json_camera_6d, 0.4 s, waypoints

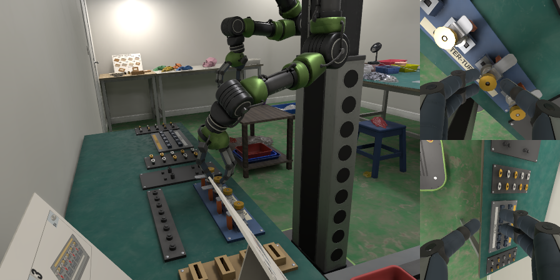R 64 -221 1293, -37 93 8, -81 -28 -52, 26, tips 0 -22 145, 12 21 147, -12 21 147. L 20 102 894, 9 94 31, -88 -7 47, 27, tips 0 22 146, 12 -22 147, -12 -22 147. Base. Camera 450, -6 -95 -31
{"right": {"position": [0.064, -0.221, 1.293], "rotation": [0.458, 0.253, -0.852, -0.808, -0.281, -0.518], "gripper": 0.026, "thumb": [0.000, -0.022, 0.145], "index": [0.012, 0.021, 0.147], "middle": [-0.012, 0.021, 0.147]}, "left": {"position": [0.020, 0.102, 0.894], "rotation": [-0.462, 0.320, -0.827, -0.882, -0.068, 0.466], "gripper": 0.027, "thumb": [0.000, 0.022, 0.146], "index": [0.012, -0.022, 0.147], "middle": [-0.012, -0.022, 0.147]}, "base": [0.000, 0.000, 0.000]}

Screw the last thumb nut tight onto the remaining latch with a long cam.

{"right": {"position": [0.064, -0.221, 1.293], "rotation": [0.458, 0.253, -0.852, -0.808, -0.281, -0.518], "gripper": 0.026, "thumb": [0.000, -0.022, 0.145], "index": [0.012, 0.020, 0.147], "middle": [-0.012, 0.021, 0.147]}, "left": {"position": [0.019, 0.102, 0.892], "rotation": [0.273, 0.286, -0.919, -0.959, 0.163, -0.234], "gripper": 0.027, "thumb": [0.000, 0.023, 0.146], "index": [0.012, -0.022, 0.147], "middle": [-0.012, -0.022, 0.147]}, "base": [0.000, 0.000, 0.000]}
